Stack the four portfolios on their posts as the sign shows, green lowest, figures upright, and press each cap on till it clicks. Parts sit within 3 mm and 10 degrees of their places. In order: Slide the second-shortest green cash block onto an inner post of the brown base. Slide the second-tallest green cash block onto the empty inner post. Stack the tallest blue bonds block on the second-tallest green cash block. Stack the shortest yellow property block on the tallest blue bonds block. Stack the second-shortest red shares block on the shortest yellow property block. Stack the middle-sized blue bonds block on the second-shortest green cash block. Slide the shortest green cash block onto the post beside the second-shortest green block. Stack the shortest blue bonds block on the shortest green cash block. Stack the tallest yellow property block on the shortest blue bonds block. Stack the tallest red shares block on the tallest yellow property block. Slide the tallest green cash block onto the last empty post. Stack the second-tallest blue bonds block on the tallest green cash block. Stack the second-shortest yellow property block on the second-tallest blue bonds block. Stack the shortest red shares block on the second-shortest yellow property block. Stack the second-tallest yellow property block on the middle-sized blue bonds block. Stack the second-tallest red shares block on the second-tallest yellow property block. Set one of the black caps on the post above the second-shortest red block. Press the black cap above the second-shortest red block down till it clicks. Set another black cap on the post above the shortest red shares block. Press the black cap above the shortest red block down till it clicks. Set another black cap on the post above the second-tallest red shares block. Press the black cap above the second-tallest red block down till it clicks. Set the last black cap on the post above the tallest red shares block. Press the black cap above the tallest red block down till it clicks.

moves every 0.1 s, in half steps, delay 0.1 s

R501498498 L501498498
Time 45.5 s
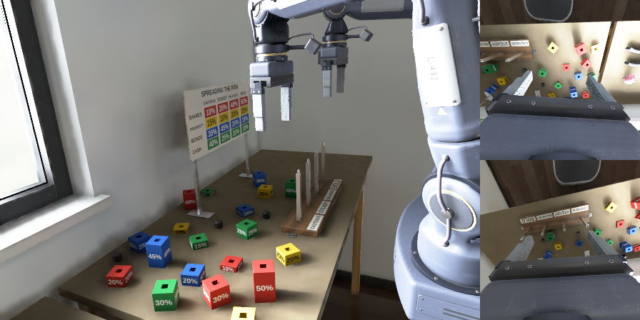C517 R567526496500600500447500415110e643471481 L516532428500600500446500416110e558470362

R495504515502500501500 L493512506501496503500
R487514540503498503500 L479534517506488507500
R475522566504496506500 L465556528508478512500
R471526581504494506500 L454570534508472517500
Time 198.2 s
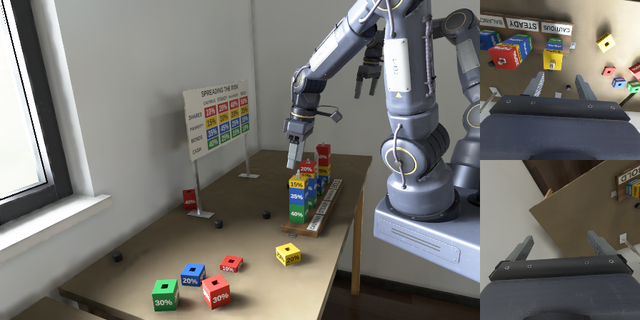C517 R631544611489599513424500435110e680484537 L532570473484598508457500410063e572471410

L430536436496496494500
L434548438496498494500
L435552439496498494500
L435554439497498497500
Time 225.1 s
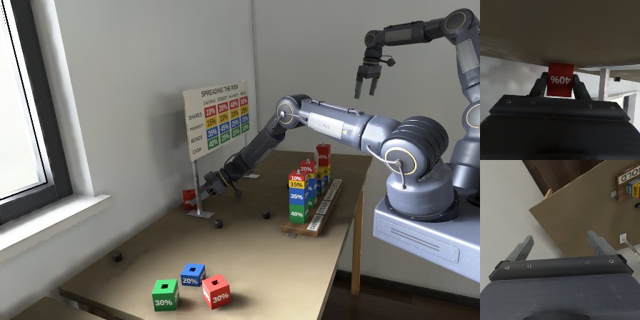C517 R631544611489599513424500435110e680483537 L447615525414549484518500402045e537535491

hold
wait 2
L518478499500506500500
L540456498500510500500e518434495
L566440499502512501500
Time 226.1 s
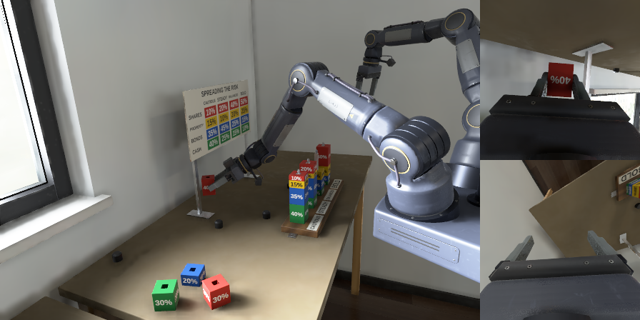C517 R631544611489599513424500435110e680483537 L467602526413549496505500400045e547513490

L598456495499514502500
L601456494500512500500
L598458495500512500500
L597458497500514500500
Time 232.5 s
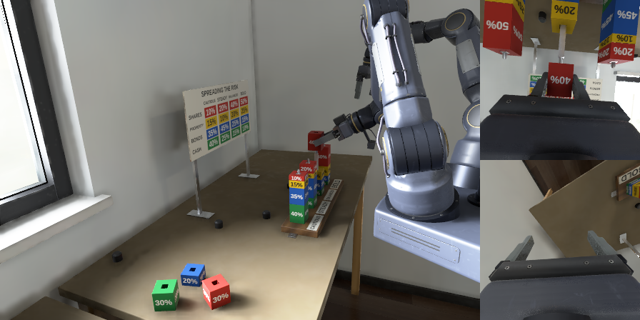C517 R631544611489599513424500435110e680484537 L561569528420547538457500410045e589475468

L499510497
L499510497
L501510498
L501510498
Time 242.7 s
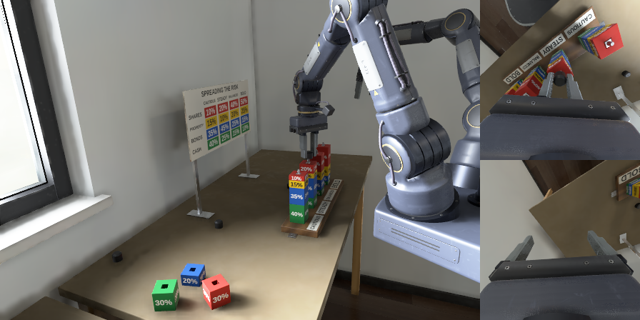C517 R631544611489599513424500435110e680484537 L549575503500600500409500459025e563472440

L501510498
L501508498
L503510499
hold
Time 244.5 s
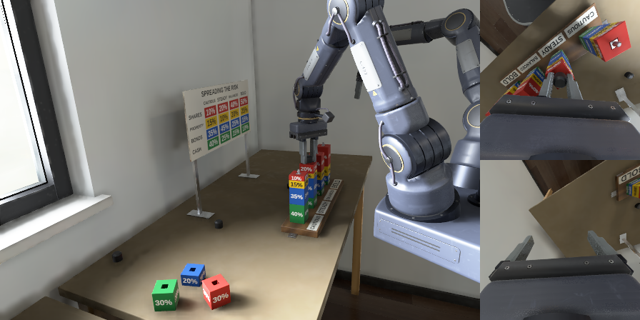C517 R631544611489599513424500435110e680484537 L549579503500600500409500459025e562473443

hold
hold
hold
hold
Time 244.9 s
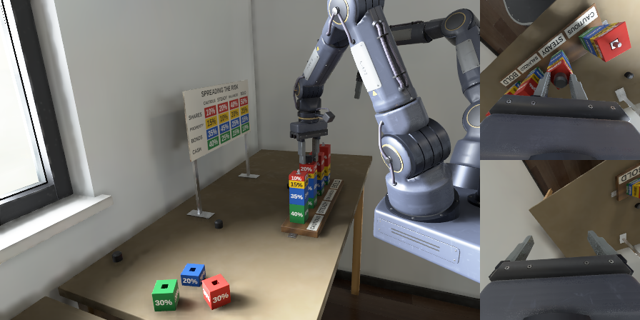C517 R631544611489599513424500435110e680484537 L549579503499600500409499459038e562473442

L499496497
L499478497
L498458499
L500458500
L500474500
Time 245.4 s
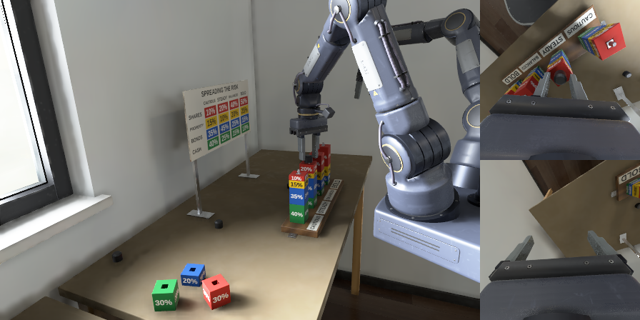C517 R631544611489599513424500435110e680484537 L549573503500600500409500459038e563472439

L500488500
hold
L501498498
L501498498500500500462
hold
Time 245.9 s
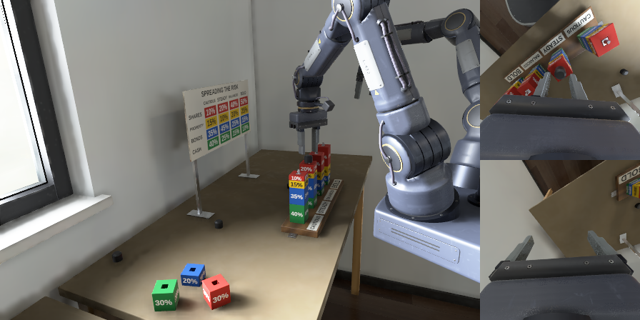C517 R631544611489599513424500435110e680484537 L549571504500600500409500459038e564471438

hold
hold
hold
hold
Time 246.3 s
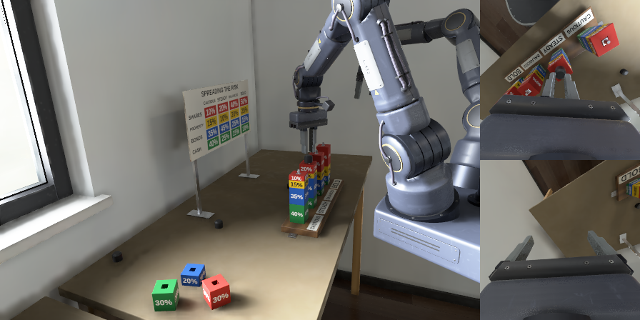C517 R631544611489599513424500435110e680484537 L549571504500600500409500459010e564471438

hold
hold
L500500496
L500506496
L501510498
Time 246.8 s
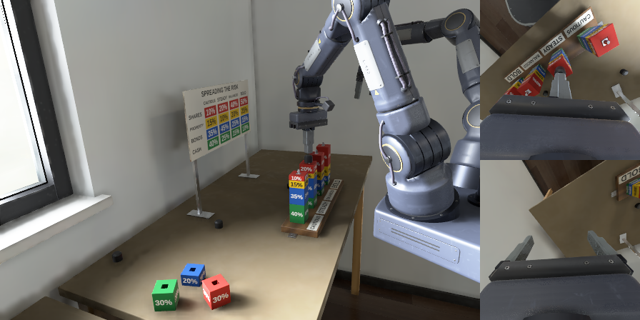C517 R631544611489599513424500435110e680484537 L549571503500600500409500459000e564472438

L501514498
L501516498
L501516498
L501522498
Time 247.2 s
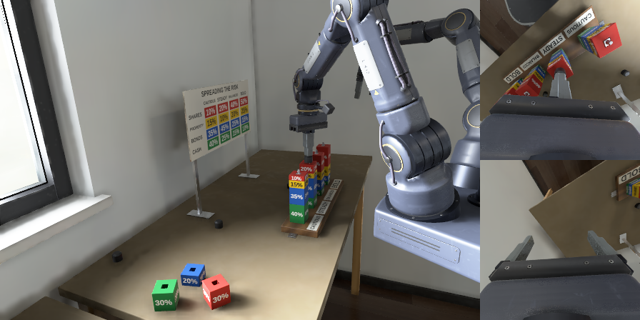C517 R631544611489599513424500435110e680484537 L549573504499600500409500459000e563472439

L501524498
L501526498
hold
hold
L501502498
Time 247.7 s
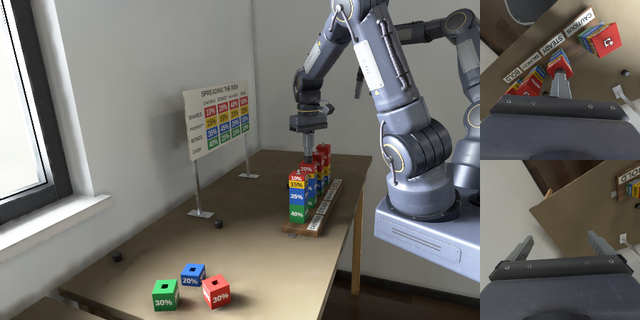C517 R631544611489599513424500435110e680484537 L549573504499600500409499459000e563472440

L501482498
L501478498
L502484495
L502494496
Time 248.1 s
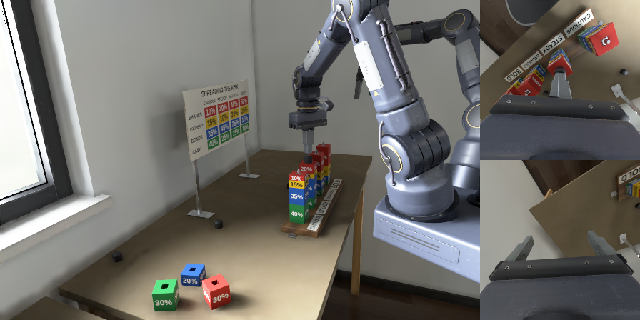C517 R631544611489599513424500435110e680484537 L549571504500600500409500459000e563472438

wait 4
L499500497
hold
hold
hold
L483484495500506500540
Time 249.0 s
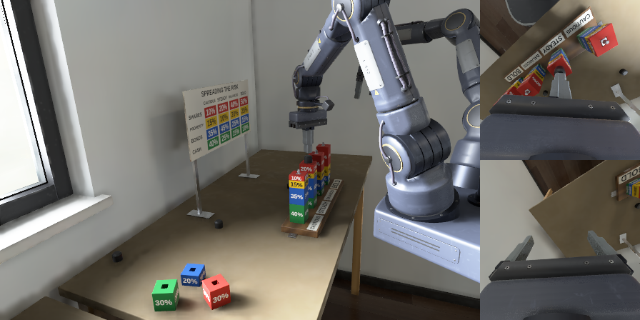C517 R631544611489599513424500435110e680484537 L549571504500600500409500459000e564471438

L461472489500514500540
L432490481501522498540
L410520475500530500540
L400540473500534500539
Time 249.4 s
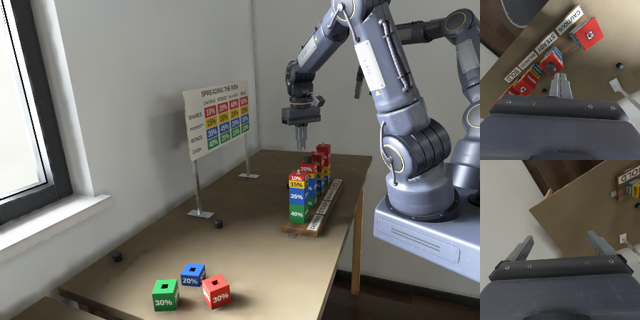C517 R631544611489599513424500435110e680484537 L541568502500600500405500468007e562472436

L402546474500534500500
L404550475500532500500
L406552476501532503500
L407552474501532503500
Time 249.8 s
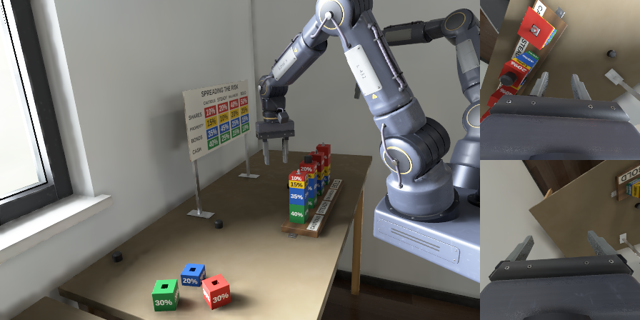C517 R631544611489599513424500435110e680484537 L517579496501600500400501495046e552477441

L408552475500532500500
L406552476500532500500
L409552479502532501500
L408552476501532503500
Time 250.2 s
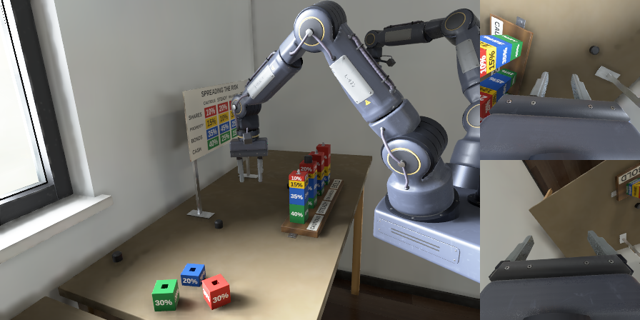C517 R631544611489599513424500435110e680484537 L500589491501600500401501515046e543484445

L410550475499532502500
L418546479499530502500
L431538483502524501500
L459522488502514501500
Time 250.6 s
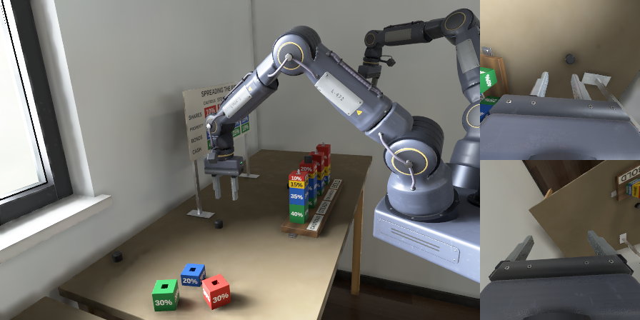C517 R631544611489599513424500435110e680484537 L479601486500600500408501540046e529498446

L484508493
L498500499499502502500
hold
hold
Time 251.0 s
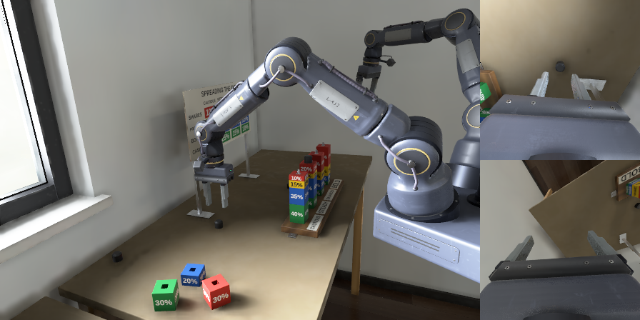C517 R631544611489599513424500435110e680483537 L475603484500600500410500544046e527500446

hold
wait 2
L504496500
hold
hold
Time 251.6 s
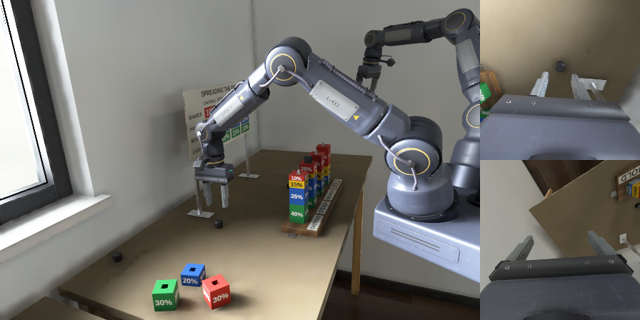C517 R631544611489599513424500435110e680484537 L475603484500600500410500544046e528500446

hold
L502522501
L502546501
L501560498
L501560498500500500490
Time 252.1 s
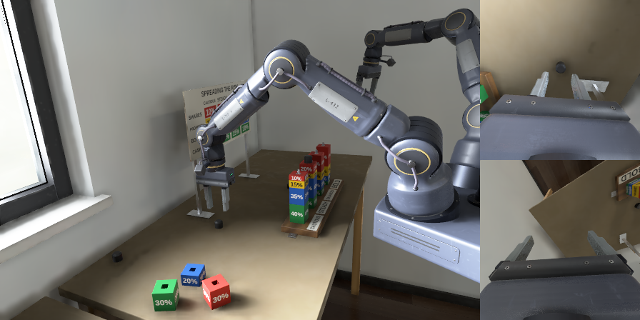C517 R631544611489599513424500435110e680484537 L475608485500600500410500544046e526502448

L501554498
L503544499
L503522499502500501500
hold
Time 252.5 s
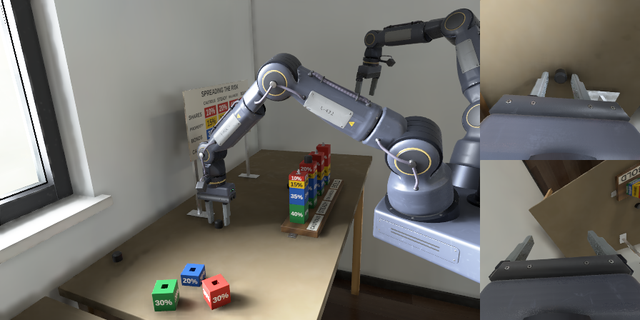C517 R631544611489599513424500435110e680484537 L475619485500600500410500544040e523509450

L501498498
L501498498500500500478
hold
hold
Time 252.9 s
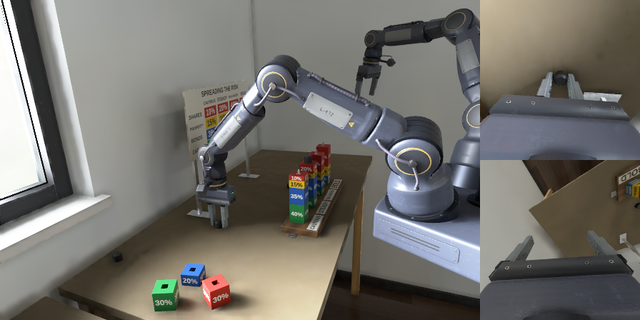C517 R631544611489599513424500435110e680483537 L475620485500600500410500544026e522509450

hold
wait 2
L507468499500492500500
L514438498500484500500
L532416497500478500500
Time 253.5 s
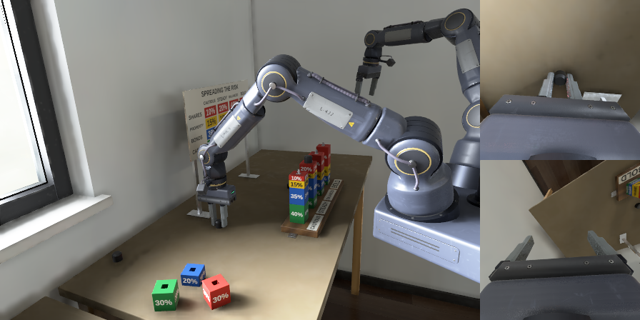C517 R630544611489599513424500435110e680484537 L476619485500600500409500542025e523508449

L553414493500472500500
L571416492500468500500
L579424489500468500500
L584428489500468500500
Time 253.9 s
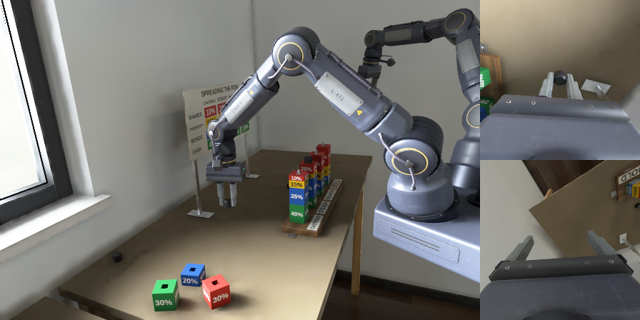C517 R631544611489599513424500435110e680483537 L485601484500600500403499523025e533493446

L588432489499468497500
L590434490499468497500
L589438487498468499500
L593440489500468500500
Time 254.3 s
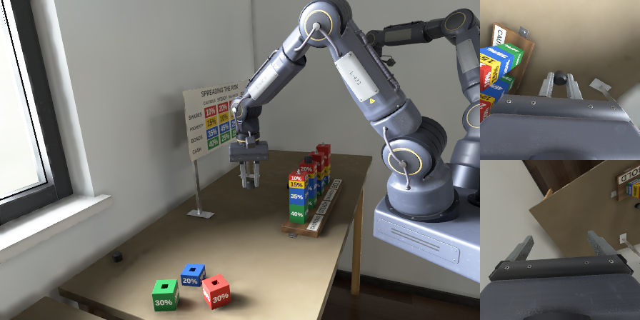C517 R631544611489599513424500435110e680484537 L504586482500600500400500500025e548479438

L595442488501468498500
L594446489501468498500
L593454489500468500500
L584478489498470499500
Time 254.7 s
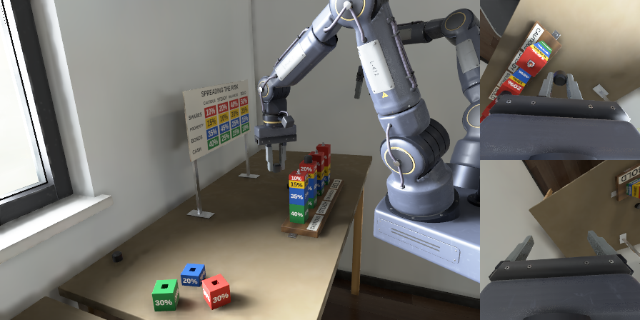C517 R631544611489599513424500435110e680484537 L523574480500600501403500476025e561472426

L565502492499476497500
L535510496501486498500
L512506499
hold
